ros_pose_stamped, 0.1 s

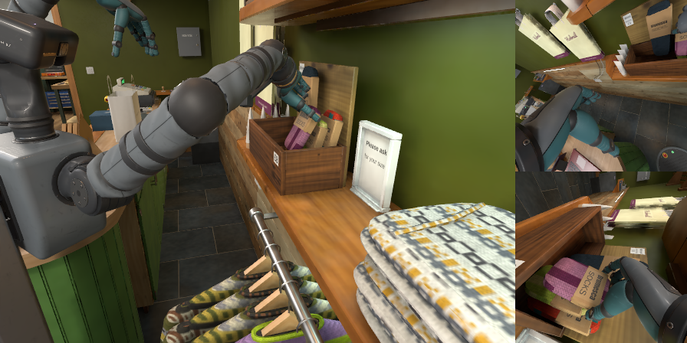R 518 -402 182, 52 -51 -69, 70 71 0, 54, tips 15 -1 125, 15 93 126, 6 44 67, -9 40 59, -21 40 54. L 325 -9 337, 0 0 -100, -100 0 0, 96, tips 15 12 123, 21 -106 124, 4 -106 125, -13 -107 122, -28 -104 102. Camera -223 -701 348, 79 48 -38, 52 -85 -1
right_pose: {position: {x: 0.5177, y: -0.4016, z: 0.1825}, orientation: {x: 0.349, y: 0.851, z: -0.148, w: 0.363}}
right_gripper: {position: 0.0543}
right_thumb: {thumb_x: 0.0150, thumb_y: -0.0008, thumb_z: 0.1255}
right_index: {index_x: 0.0155, index_y: 0.0933, index_z: 0.1264}
right_middle: {middle_x: 0.0063, middle_y: 0.0438, middle_z: 0.0665}
right_ring: {ring_x: -0.0094, ring_y: 0.0401, ring_z: 0.0587}
right_little: {little_x: -0.0213, little_y: 0.0401, little_z: 0.0536}
left_pose: {position: {x: 0.3246, y: -0.0086, z: 0.3369}, orientation: {x: 0.707, y: -0.707, z: -0.001, w: 0.001}}
left_gripper: {position: 0.0960}
left_thumb: {thumb_x: 0.0150, thumb_y: 0.0120, thumb_z: 0.1231}
left_index: {index_x: 0.0211, index_y: -0.1056, index_z: 0.1242}
left_middle: {middle_x: 0.0040, middle_y: -0.1062, middle_z: 0.1253}
left_ring: {ring_x: -0.0125, ring_y: -0.1069, ring_z: 0.1215}
left_little: {little_x: -0.0282, little_y: -0.1044, little_z: 0.1022}

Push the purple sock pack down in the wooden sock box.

right_pose: {position: {x: 0.5150, y: -0.3996, z: 0.1910}, orientation: {x: 0.345, y: 0.830, z: -0.167, w: 0.405}}
right_gripper: {position: 0.0397}
right_thumb: {thumb_x: 0.0150, thumb_y: 0.0022, thumb_z: 0.1255}
right_index: {index_x: 0.0155, index_y: 0.0903, index_z: 0.1264}
right_middle: {middle_x: 0.0063, middle_y: 0.0438, middle_z: 0.0645}
right_ring: {ring_x: -0.0104, ring_y: 0.0410, ring_z: 0.0574}
right_little: {little_x: -0.0213, little_y: 0.0411, little_z: 0.0516}
left_pose: {position: {x: 0.3243, y: -0.0083, z: 0.3370}, orientation: {x: 0.707, y: -0.707, z: -0.001, w: 0.000}}
